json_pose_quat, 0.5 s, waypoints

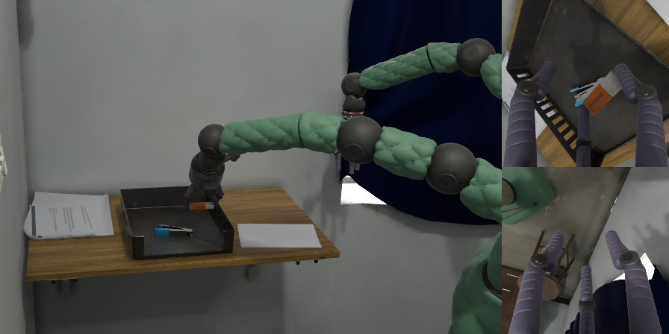R 598 -259 972, -5 8 -100, 99 9 -5, 54. L 824 194 965, 44 -44 -79, -89 -33 -31, 72. Camera -119 1610 1591, 47 -83 -30, -86 -50 4
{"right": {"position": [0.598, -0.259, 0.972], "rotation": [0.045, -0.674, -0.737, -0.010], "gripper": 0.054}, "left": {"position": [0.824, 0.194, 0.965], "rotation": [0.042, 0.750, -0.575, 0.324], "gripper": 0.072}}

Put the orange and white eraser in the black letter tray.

{"right": {"position": [0.598, -0.258, 0.972]}, "left": {"position": [0.829, 0.236, 0.889], "rotation": [0.041, 0.750, -0.575, 0.323], "gripper": 0.061}}
